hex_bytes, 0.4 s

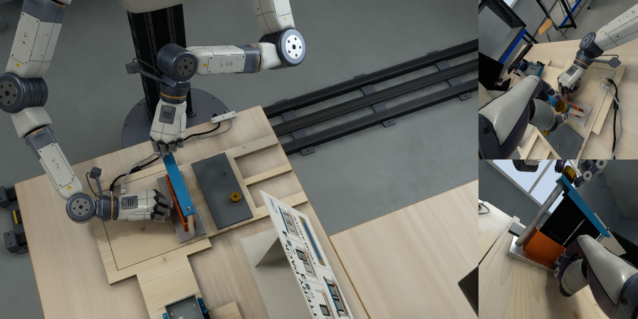R -153 1302 588, 66 75 7, 75 -66 9, 0, tips 21 44 80, 17 48 124, 6 44 74, -10 40 66, -23 39 60. L -154 1143 682, 0 100 0, 23 0 97, 14, tips 17 -27 124, 15 -69 125, 7 -44 70, -10 -42 62, -21 -41 56. Camera 1340, 2 87 49, 100 -2 0

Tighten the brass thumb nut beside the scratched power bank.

800800800800800800FFF800800800800800800800800800800800800800800800800800800800800800FFF7C672B7C28248D67CA800800800800800800800800800
